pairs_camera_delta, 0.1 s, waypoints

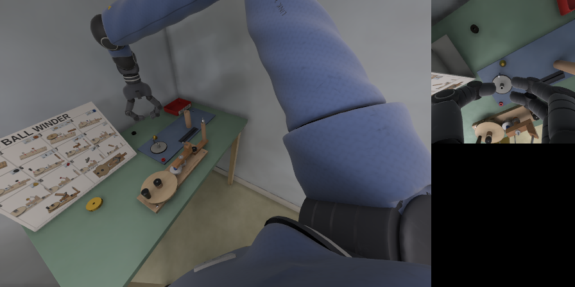R -339 -128 717, 1 73 69, 88 -33 34, 25, tips 0 -24 158, 15 23 160, -15 23 160. Base. Camera 576, 0 -71 -70

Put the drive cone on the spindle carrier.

position x=-13 y=+5 z=+24 rotation rx=+0.9 ry=-3.3 rz=-2.9 grip=+1 thumb thumb_x=+0 thumb_y=+0 thumb_z=+0 index index_x=+0 index_y=+1 index_z=+0 middle middle_x=+0 middle_y=+0 middle_z=+0 | base forward=+0 left=+0 turn_left=+0.0
